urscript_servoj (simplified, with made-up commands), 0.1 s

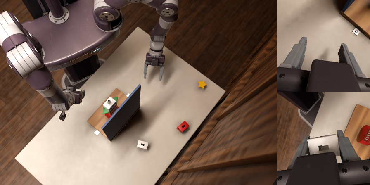R joints -8 11 54 106 34 35 -168, 243 -89 231, -37 27 -89, 59 81 0, 56. L joints 61 43 69 79 -85 -45 -15, 298 298 89, 58 -41 -71, -57 -82 0, 71. Torso joints 812. Base. Camera 714 -28 1487, -25 15 -96, 47 88 1
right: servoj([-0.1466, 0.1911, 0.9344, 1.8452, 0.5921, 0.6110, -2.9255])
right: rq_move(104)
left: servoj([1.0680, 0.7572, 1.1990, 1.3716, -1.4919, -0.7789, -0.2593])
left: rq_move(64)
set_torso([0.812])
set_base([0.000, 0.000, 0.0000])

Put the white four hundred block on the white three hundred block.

right: servoj([-0.1533, 0.1391, 0.9136, 1.8764, 0.6752, 0.6088, -2.8282])
right: rq_move(122)
set_base([0.000, 0.000, -0.0001])
